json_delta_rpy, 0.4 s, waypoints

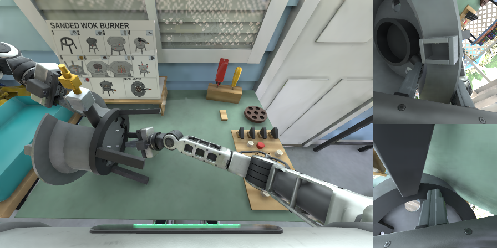R 367 238 39, 11 93 -36, -69 -19 -70, 0. L 382 293 243, -28 -80 -53, 33 -60 73, 42. Base. Head 0 52. Camera 115 -1 498, 62 0 -79, 0 -100 0

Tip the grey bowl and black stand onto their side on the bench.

{"right": {"position": {"x": -0.9, "y": -2.1, "z": 5.0}, "rotation": {"roll": -0.2, "pitch": 0.0, "yaw": -0.1}}, "left": {"position": {"x": 1.0, "y": -0.7, "z": 2.6}, "rotation": {"roll": -3.5, "pitch": 0.0, "yaw": 0.4}, "grip": 0.57}, "base": {"forward": 0.0, "left": 0.3, "turn_left": 0.1}, "head": {"pan": 0.1, "tilt": -0.1}}
